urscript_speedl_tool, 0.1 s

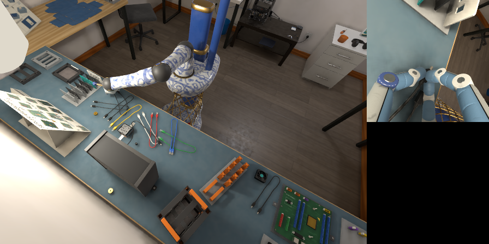R -444 920 819, -29 78 56, 58 -32 75, 4, tips 0 -12 146, 3 2 143, -11 9 146. Base. Camera 953, 6 85 52, 100 -7 0

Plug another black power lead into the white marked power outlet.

speedl(in_tool([0.181, 0.102, -0.045, 0.00, 0.00, 0.00]), a=5)
rq_move(255)
set_thumb([0.000, 0.000, 0.000])
set_index([0.000, 0.000, 0.000])
set_middle([0.000, 0.000, 0.000])
set_base([0.000, 0.000, 0.00])
